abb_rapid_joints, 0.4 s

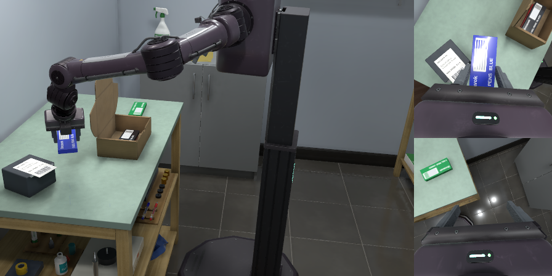R joints 17 131 -62 133 -15 -6 -64, 319 -479 1048, 41 -10 -91, -16 -99 4, 110. L joints 73 71 -87 79 -56 21 -139, 537 384 994, 25 -44 -86, -87 -50 0, 56. Torso joints 852. Base. Camera -167 1600 1652, 19 -88 -43, -97 -23 4
T_ROB_R: MoveAbsJ [16.9,131.2,-62.2,132.7,-15.3,-6.2,-63.9], vmax, fine, tool0;
T_ROB_R: g_MoveTo 110.0;
T_ROB_L: MoveAbsJ [72.7,70.8,-87.2,79.0,-56.3,20.9,-139.4], vmax, fine, tool0;
T_ROB_L: g_MoveTo 56.0;
Set_torso [851.6];
Set_base [0.0,0.0,0.0];

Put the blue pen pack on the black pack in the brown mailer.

T_ROB_R: MoveAbsJ [16.9,131.2,-62.3,132.7,-15.2,-6.2,-63.9], vmax, fine, tool0;
T_ROB_L: MoveAbsJ [72.8,70.8,-87.2,79.0,-56.4,20.9,-139.4], vmax, fine, tool0;
T_ROB_L: g_MoveTo 46.5;
Set_base [-3.2,-0.8,3.7];
